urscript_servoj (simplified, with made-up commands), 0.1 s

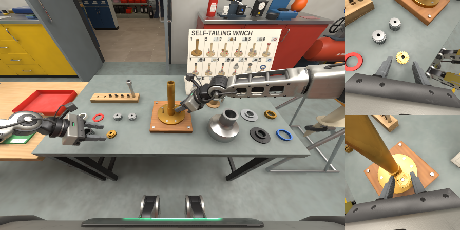R joints 90 36 -112 100 -101 28 9, 499 -36 77, 32 56 -77, 87 -50 0, 41. L joints 97 88 -128 112 -61 32 -63, 377 306 43, 32 -56 -76, -87 -50 0, 55. Torso joints 382. Base. Head 0 50. Camera 117 0 471, 64 0 -77, 0 -100 0
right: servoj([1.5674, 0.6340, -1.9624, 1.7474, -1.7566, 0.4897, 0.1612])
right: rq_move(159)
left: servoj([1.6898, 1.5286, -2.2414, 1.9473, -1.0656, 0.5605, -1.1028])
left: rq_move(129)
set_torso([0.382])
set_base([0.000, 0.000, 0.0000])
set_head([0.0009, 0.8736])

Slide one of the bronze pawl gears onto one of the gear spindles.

right: servoj([1.5325, 0.6232, -1.9713, 1.7246, -1.7901, 0.4644, 0.1690])
right: rq_move(252)
left: servoj([1.6546, 1.4975, -2.2208, 1.9487, -1.0784, 0.5293, -1.0748])
set_torso([0.379])
set_base([0.000, 0.000, 0.0004])
